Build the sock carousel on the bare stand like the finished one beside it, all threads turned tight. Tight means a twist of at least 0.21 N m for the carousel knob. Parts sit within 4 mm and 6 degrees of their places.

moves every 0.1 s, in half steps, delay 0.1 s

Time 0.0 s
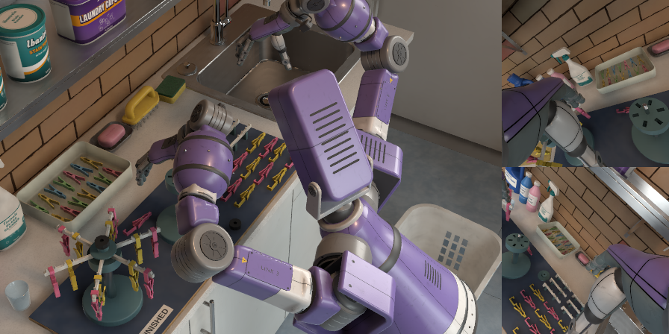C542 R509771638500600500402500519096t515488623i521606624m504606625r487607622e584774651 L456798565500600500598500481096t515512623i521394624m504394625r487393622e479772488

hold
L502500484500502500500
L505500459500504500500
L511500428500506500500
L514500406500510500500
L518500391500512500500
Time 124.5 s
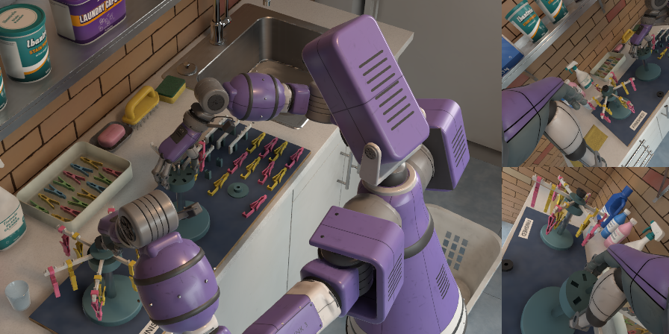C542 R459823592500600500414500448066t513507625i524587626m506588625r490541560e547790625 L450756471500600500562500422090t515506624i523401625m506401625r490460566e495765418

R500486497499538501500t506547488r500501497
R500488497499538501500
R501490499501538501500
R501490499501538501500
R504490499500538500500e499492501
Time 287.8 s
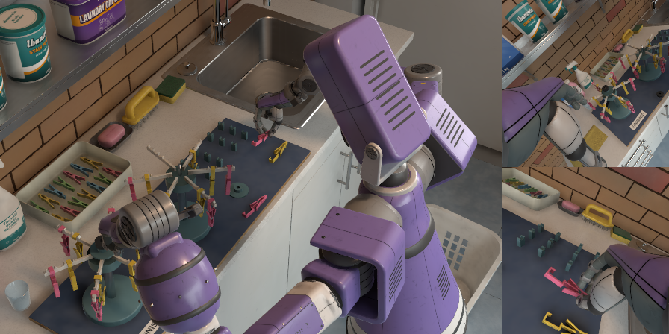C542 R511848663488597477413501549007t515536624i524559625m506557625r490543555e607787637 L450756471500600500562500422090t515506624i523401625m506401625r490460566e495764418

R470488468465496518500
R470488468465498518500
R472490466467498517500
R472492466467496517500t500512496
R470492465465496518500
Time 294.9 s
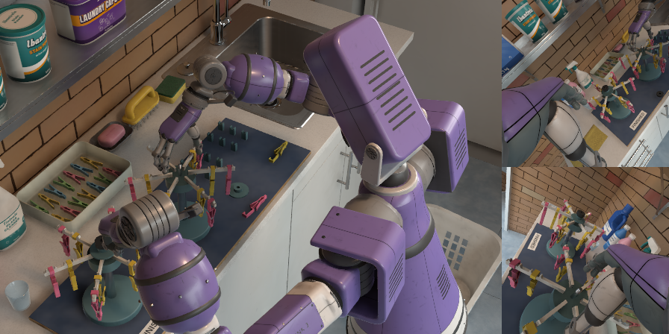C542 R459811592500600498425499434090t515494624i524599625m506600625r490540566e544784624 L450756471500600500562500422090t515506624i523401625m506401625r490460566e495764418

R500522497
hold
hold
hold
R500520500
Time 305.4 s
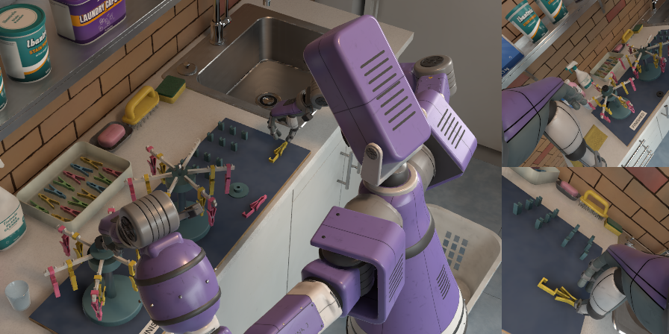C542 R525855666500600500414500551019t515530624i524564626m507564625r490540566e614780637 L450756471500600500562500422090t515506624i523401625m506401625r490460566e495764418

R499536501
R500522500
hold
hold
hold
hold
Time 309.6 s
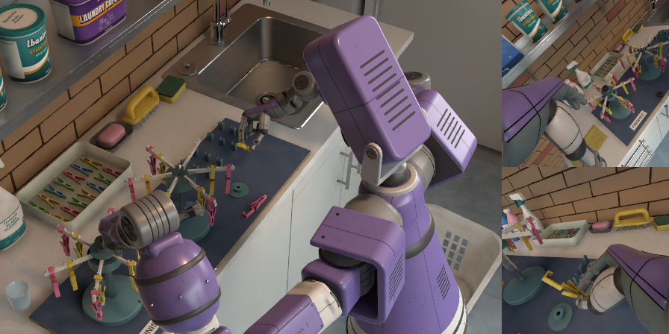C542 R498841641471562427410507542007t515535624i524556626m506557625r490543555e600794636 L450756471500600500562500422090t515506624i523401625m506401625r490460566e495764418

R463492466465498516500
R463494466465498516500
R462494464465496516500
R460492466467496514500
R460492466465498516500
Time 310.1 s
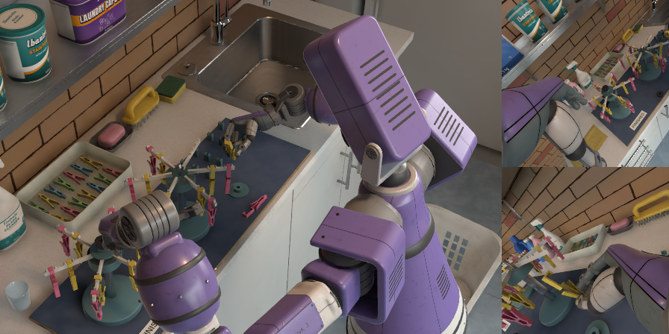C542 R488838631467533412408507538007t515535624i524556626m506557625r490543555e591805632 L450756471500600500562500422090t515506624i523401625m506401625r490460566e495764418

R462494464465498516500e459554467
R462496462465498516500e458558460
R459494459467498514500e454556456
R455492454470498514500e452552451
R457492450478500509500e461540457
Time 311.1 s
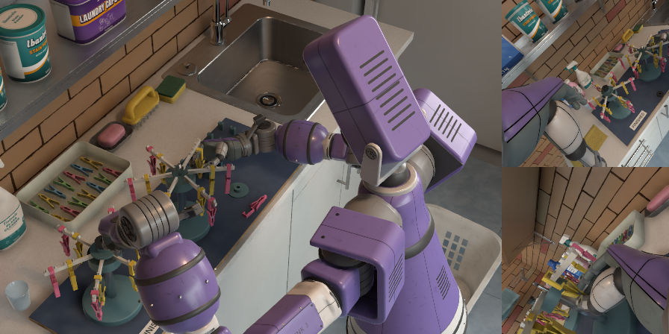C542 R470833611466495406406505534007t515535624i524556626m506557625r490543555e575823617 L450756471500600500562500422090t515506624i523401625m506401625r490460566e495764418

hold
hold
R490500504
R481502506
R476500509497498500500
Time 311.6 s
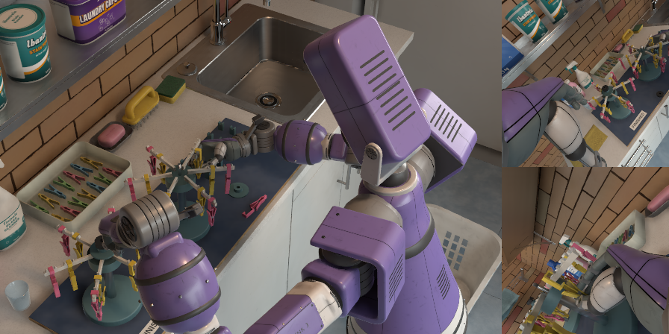C542 R468833611466495406406505534007t515535624i524556626m506557625r490543555e572823617 L450756471500600500562500422090t515506624i523401625m506401625r490460566e495764418

R478502509
R486508505
R494514500
hold
R500504500
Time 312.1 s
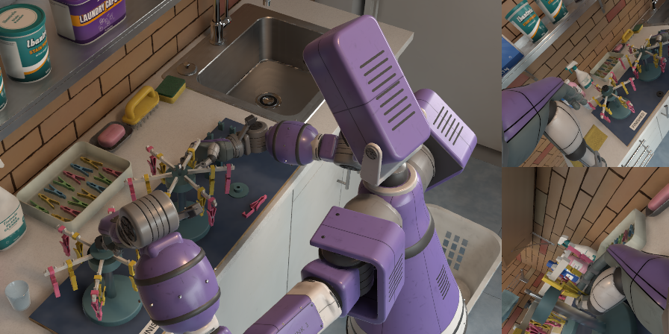C542 R465835612467494406406505533007t515535624i524556626m506557625r490543555e567822616 L450756471500600500562500422090t515506624i523401625m506401625r490460566e495765418

hold
hold
Rt501511497i499493498m500494498
R500502500t500504499i500498499m500498499
Rt500499500i500501500m500501500
R500504500t500499500i500502500m500502500
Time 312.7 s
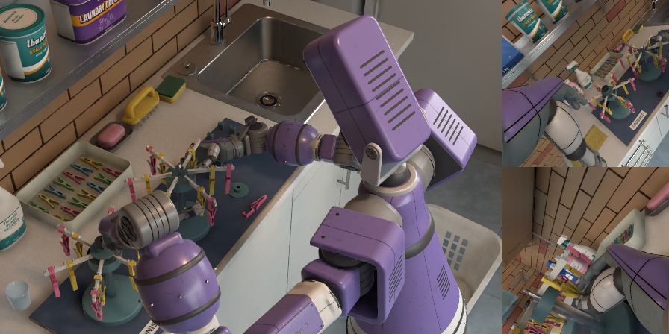C542 R465835612467494406406505533008t515534624i524556626m507557626r490543555e567822615 L450756471500600500562500422090t515506624i523401625m506401625r490460566e495764418

Rt500499500i500502500m500502500
R503502503t500498500i500503500m500502500
R508502517t500495500i500506500m500505500r500499502
R516504535504500499500t500496500r500499505
R524504532513502493500t500498500r500498508
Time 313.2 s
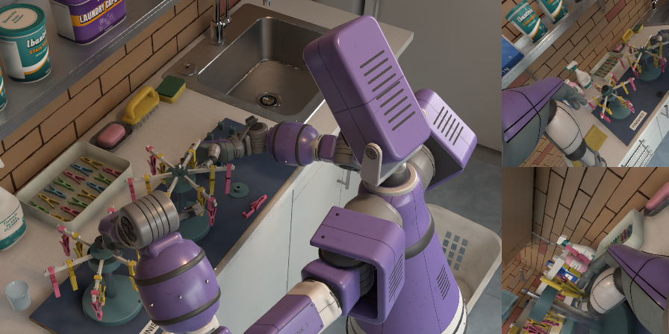C542 R466836614467494406406505533015t515531625i524561626m506561626r490543556e566822616 L450756471500600500562500422090t515506624i523401625m506401625r490460566e495764418

R532504520525504488500r500498507
R535504506532504484500r500499505
R535502497533504483500r500500503
R534502493533504483500r500500502e569466540
R531504493533504483500
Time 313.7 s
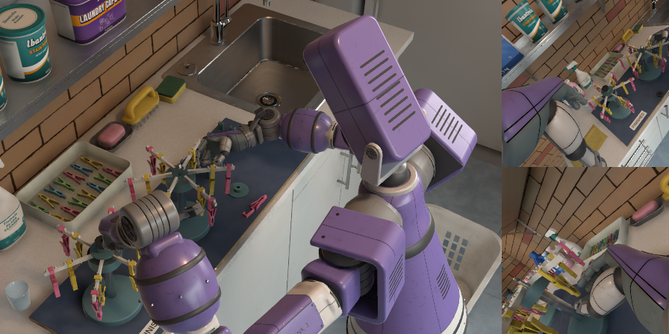C542 R474838618465521409408508538020t515529625i524564626m507564626r490541565e582816625 L450756471500600500562500422090t515506624i523401625m506401625r490460566e495765418

R533504494533506483500
R533504491533506483500
R533504491532504481500
R531502493533504483500
R531502493533504483500
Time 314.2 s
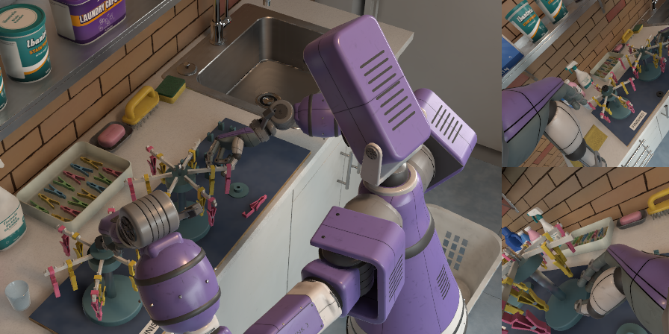C542 R483841616467552421411510544020t515529625i524564626m507564626r490540566e595803633 L450756471500600500562500422090t515506624i523401625m506401625r490460566e495765418

R532504490533504483500
R532506490533504483500
R533506491535504482500
R530506491532506481500
R530504491533506483500
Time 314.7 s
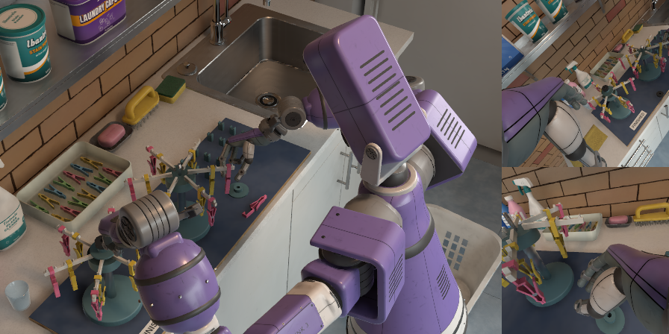C542 R491843615474578443414509551020t515529625i524564626m507564626r490540566e600794637 L450756471500600500562500422090t515506624i523401625m506401625r490460566e495765418

R532506490535504482500
R530506491535504482500
R530508491533506483500
R529508490533506483500
R529508490533504483500
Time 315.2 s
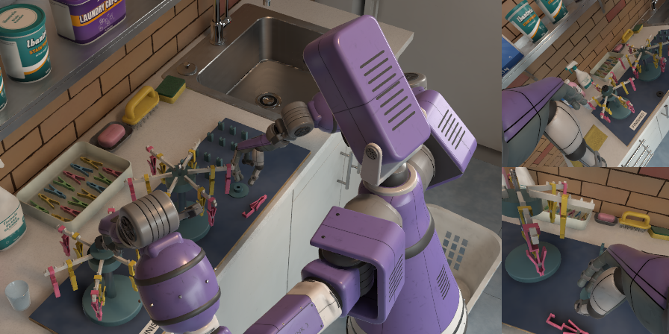C542 R500845613485594470418506558020t515529625i524564626m507564626r490540566e599794637 L450756471500600500562500422090t515506624i523401625m506401625r490460566e495765418

R529508490533504483500e477506499
R532512490533504483500
R527518491530504483500
R517528492519502488500
R507532496509502495500
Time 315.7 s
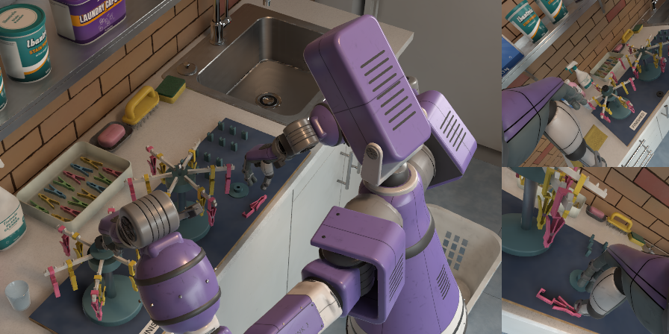C542 R508849612499600498421500561020t515529625i524564626m507564626r490540566e594797636 L450756471500600500562500422090t515506624i523401625m506401625r490460566e495764418

R503522500
hold
hold
hold
R500520500
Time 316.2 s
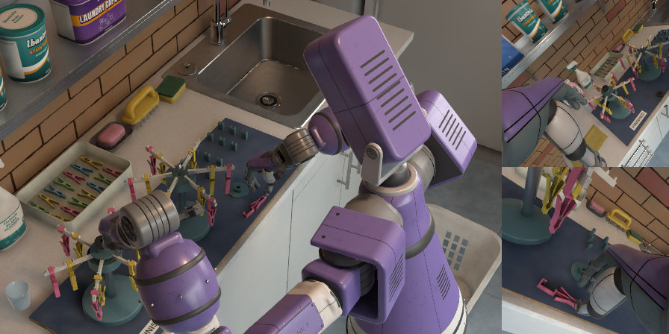C542 R508852612500600500421500562020t515529625i524564626m507564626r490540566e594799635 L450756471500600500562500422090t515506624i523401625m506401625r490460566e495764418

R500540500500498500500
R499546499
R499536499
R500520500
R500508500
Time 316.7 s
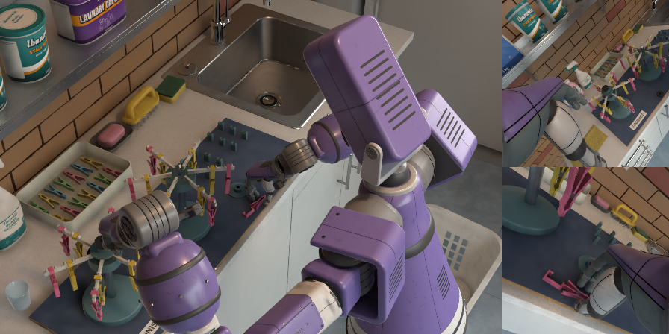C542 R508861612500600500421500561020t515529625i524564626m507564626r490540566e594802634 L450756471500600500562500422090t515506624i523401625m506401625r490460566e495764418

hold
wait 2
R500500500t500504500i500496500m500497500
Rt500506500i500494500m500494500
Ri500493500
Rt501500500i500493500m500494500
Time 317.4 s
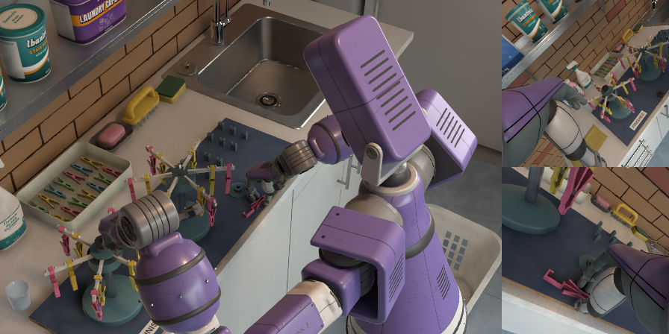C542 R508861612500600500421500561014t514531625i524560626m507560626r490540566e594802634 L450756471500600500562500422090t515506624i523401625m506401625r490460566e495764418

Ri500493499m500494499
Ri500493499m500494499
Rt500503499i499496499
Rt501510498m500499499r500500499
Rt501516495i498496498m499498498r500500497
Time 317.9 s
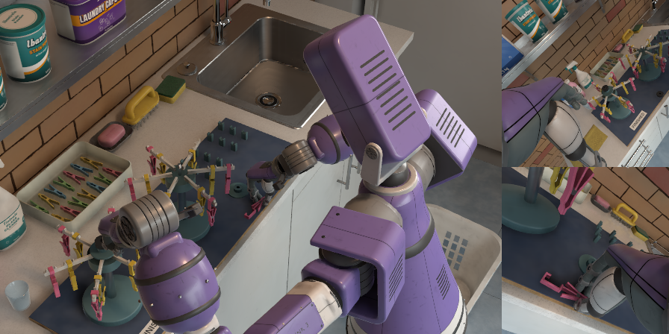C542 R508861612500600500421500561009t515530625i524553626m507554625r490540566e594802634 L450756471500600500562500422090t515506624i523401625m506401625r490460566e495764418

Rt502519494i498494497m499495497
R500498500r500500497
R500486500t502515496i498492497m500492497r500500497
R500470500
R500458500r500500497
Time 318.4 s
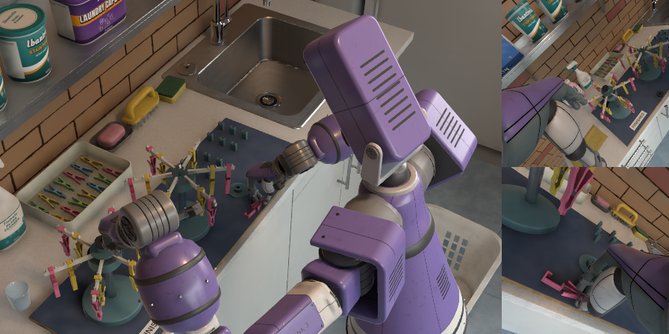C542 R508859612500600500421500561007t515533624i523554626m507555625r490540561e594801634 L450756471500600500562500422090t515506624i523401625m506401625r490460566e495764418

R500454500i499492497r500501497
R499462501
R500474500
R500486500r500501498
hold
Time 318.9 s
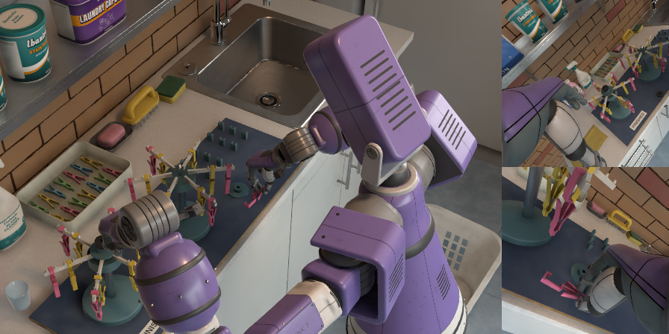C542 R508850612500600500421500561007t515533625i524554626m507555626r490541558e594798635 L450756471500600500562500422090t515506624i523401625m506401625r490460566e495764418

hold
R494496508488498505500r500501499
R487490518475498512500
R483486523468496516500
R483486523467496517500
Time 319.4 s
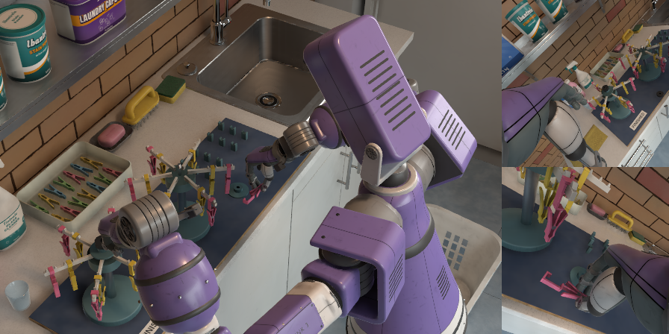C542 R506849614495599489420503560007t515533625i524554626m507555626r490543556e598795636 L450756471500600500562500422090t515506624i523401625m506401625r490460566e495764418

R482486522465496518500e532468506
R481486520467496520500e524472505
R479488519468496519500
R478490518467496517500
R475488515467498517500
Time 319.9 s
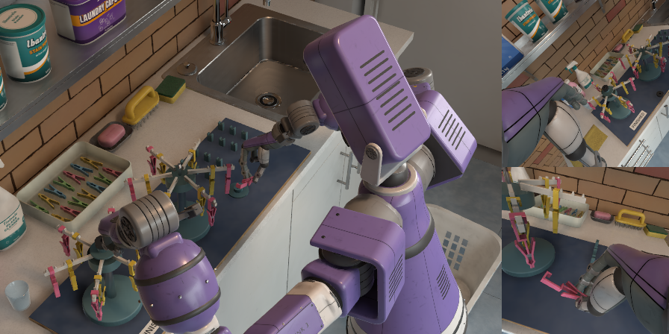C542 R501845618481590460417507555007t515533625i524554626m507555626r490543556e604789637 L450756471500600500562500422090t515506624i523401625m506401625r490460566e495765418

R477490513467498517500
R477492510467496517500
R475492512468496519500
R474492510467498517500
R474492510467498517500m498492495
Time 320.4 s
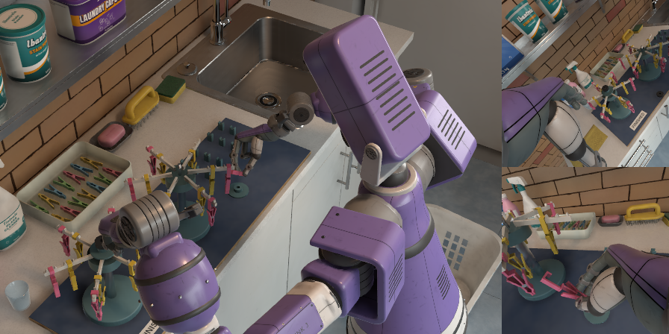C542 R495842620471572437414510551007t515533625i524554626m507555626r490543556e603791637 L450756471500600500562500422090t515506624i523401625m506401625r490460566e495765418

R473492509467496517500
R473492509468496519500
R474494507467496517500
R476494509467496517500t502516495i498493498m500494497
R473492509467496517500
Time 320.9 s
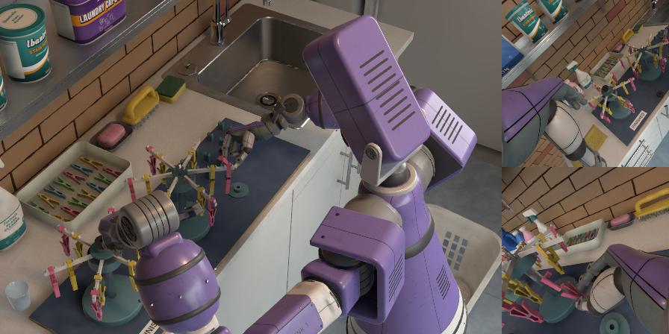C542 R487839622464543417411511545007t515532625i524554626m505554625r490543556e596805632 L450756471500600500562500422090t515506624i523401625m506401625r490460566e495765418

R473492509468496519500
R471494507468496519500
R471494507467496517500
R466492501468498516500
R461492496473498514500e439534464
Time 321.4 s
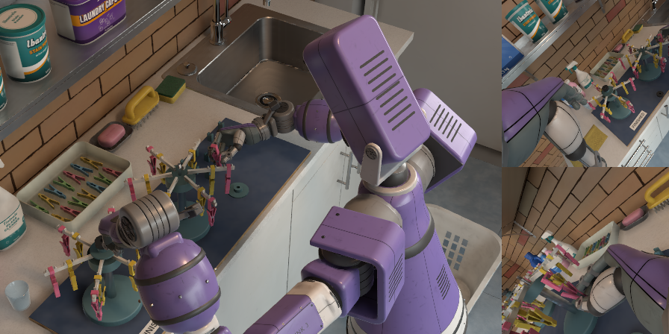C542 R479835624463510408408508538007t515533625i523554626m506554625r490543556e583816625 L450756471500600500562500422090t515506624i523401625m506401625r490460566e495765418

R462494486484498509500e452528468
R470496482e470514479
R484496488
hold
hold
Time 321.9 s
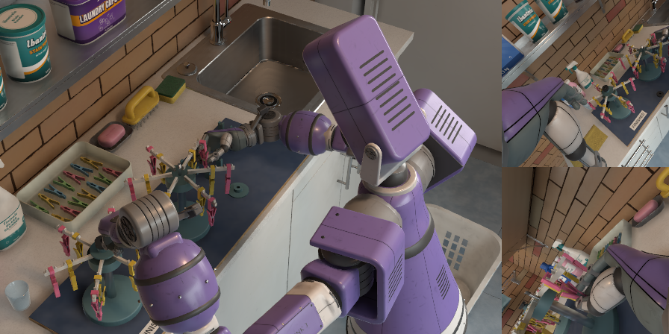C542 R472834621463499407407507537007t515533625i523554626m506554625r490543556e575819621 L450756471500600500562500422090t515506624i523401625m506401625r490460566e495764418

hold
R490500504499500501500
R481502506496498504500
R476502506494494505500
R479504506496494504500
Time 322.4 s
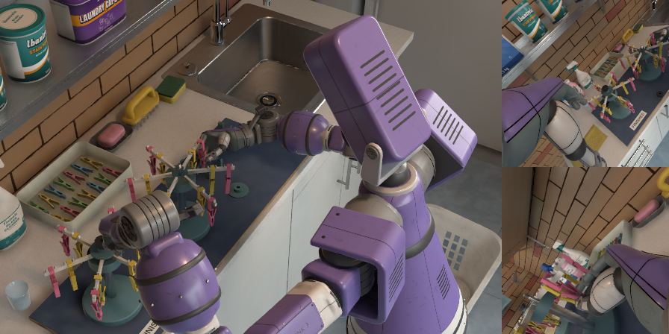C542 R470834622464497407407506535007t515533625i523554626m506554625r490543556e568819619 L450756471500600500562500422090t515506624i523401625m506401625r490460566e495764418

R486508502
R494512500499500501500
R499510499
hold
R499500501
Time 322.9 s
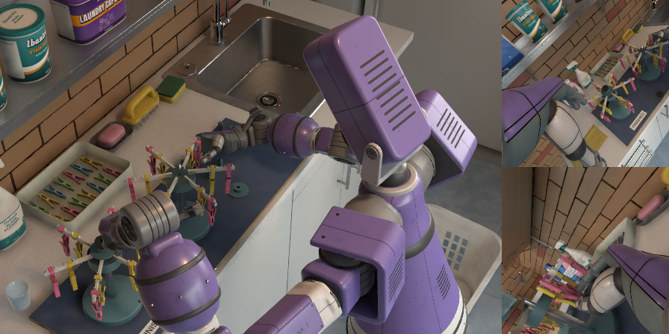C542 R467836622466494406406505534007t514533625i523554626m506555625r490543556e563818617 L450756471500600500562500422090t515506624i523401625m506401625r490460566e495764418

hold
hold
hold
hold
hold
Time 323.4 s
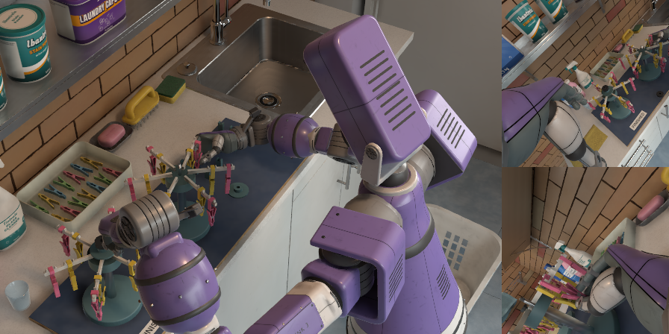C542 R467836622466494406406505534007t514533625i523554626m506555625r490543556e563818617 L450756471500600500562500422090t515506624i523401625m506401625r490460566e495764418

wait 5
R500494500
R500488500
R503486500501496499500
R507488502502494496500
R510494502499490493500
R511498500499490493500
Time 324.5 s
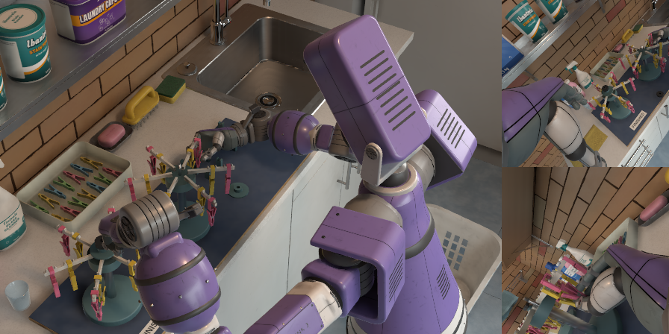C542 R468833622469496405405507531007t514533625i523554626m506555625r490543556e564816619 L450756471500600500562500422090t515506624i523401625m506401625r490460566e495764418

R508500500500492494500
hold
R500500500
hold
hold
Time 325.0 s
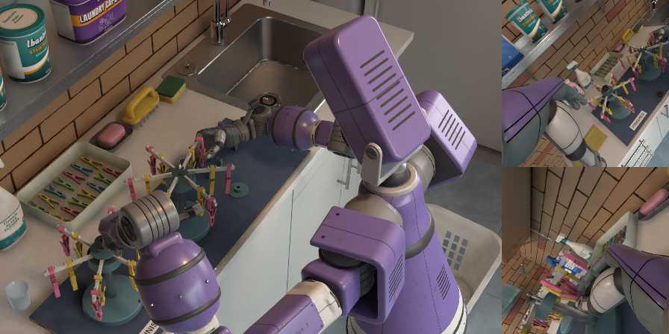C542 R470833622473496404404510526007t514533625i523554626m506555625r490543556e563815620 L450756471500600500562500422090t515506624i523401625m506401625r490460566e495764418

R491500502500500503500
R481500503
R477500505500500503500
R479502503500500503500
R487508501
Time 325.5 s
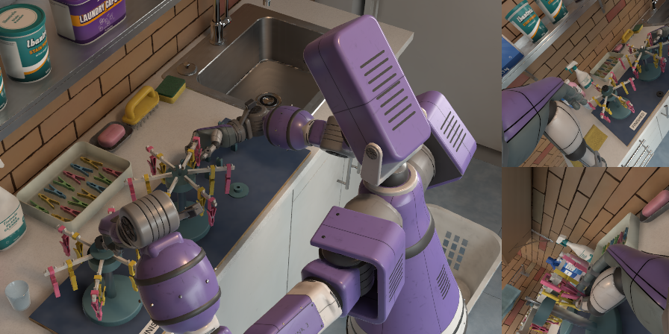C542 R466833623473496404404508526007t514533625i523554626m506555625r490543556e555811618 L450756471500600500562500422090t515506624i523401625m506401625r490460566e495764418

R494512500
R500510500
hold
hold
hold
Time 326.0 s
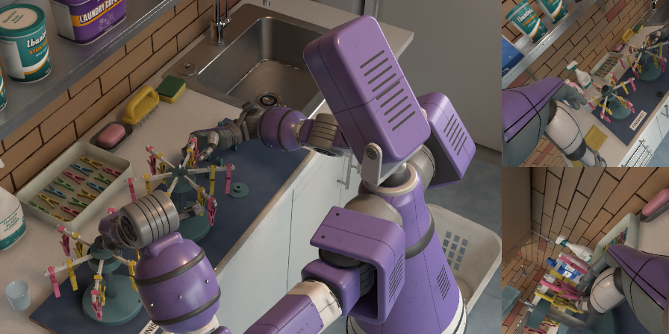C542 R465835623473495404404507526007t514533625i523554626m506555625r490543556e551810616 L450756471500600500562500422090t515506624i523401625m506401625r490460566e495764418

Rt501508498i499496499m500497499
R500502500t499500500i500499500m500499500
R500504500t500499500i500501500m500501500
Rt500498500i500502500m500502500
R500502500t500499500i500503500m500503500
R500504503501502501500t500498500i500503500m500503500
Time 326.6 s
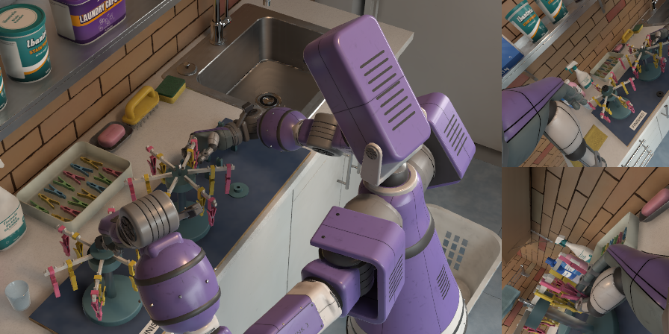C542 R465836623473495404404507526011t514530625i523556626m506557625r490543556e550809616 L450756471500600500562500422090t515506624i523401625m506401625r490460566e495764418

R505504514501512501500t501493500i500512500m500509500r500499504
R512504527500524500500t501488500i500516500m500513500r500497506
R521502529507524499500t501492500i500513499m500512500r500497507
R525500524520516498500t501497499r500499505
R524502511531506496500r500500504
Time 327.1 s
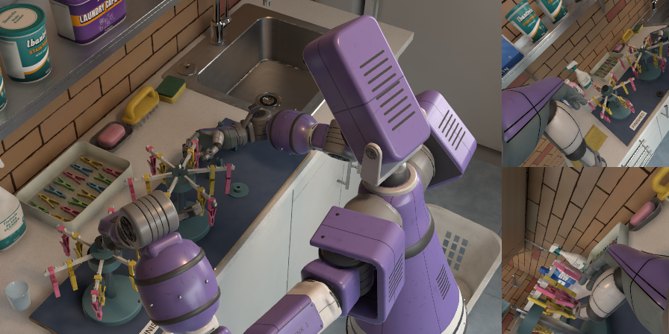C542 R468836628461499408408506539036t515520625i523571626m506571625r490540562e566817620 L450756471500600500562500422090t515506624i523401625m506401625r490460566e495764418

R521504502534498493500
R520502495537492493500r500500502e539482527
R520502495537490493500e534476528
R521504494537490493500e532478525
R519502494537490493500
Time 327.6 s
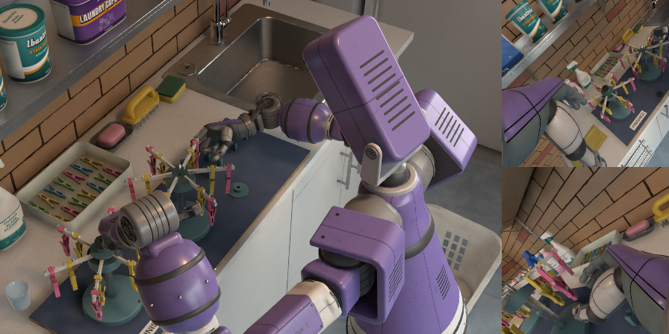C542 R473839628465531411407499536036t515521624i523572625m506572625r490540566e576813626 L450756471500600500562500422090t515506624i523401625m506401625r490460566e495765418

R519502494537490493500
R519502491537490493500
R520504492537492493500
R520502492537492493500
R519504491536490492500
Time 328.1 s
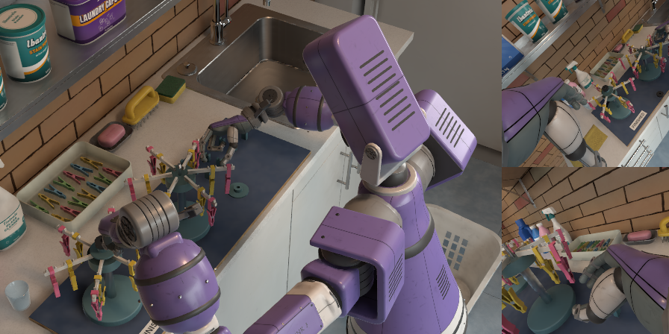C542 R478840627474558423404494528036t515521624i523572625m506572625r490540566e582808630 L450756471500600500562500422090t515506624i523401625m506401625r490460566e495765418

R519504491536490492500
R519504491537490493500
R519504491537490493500
R520504490537490493500
R520504490537490493500
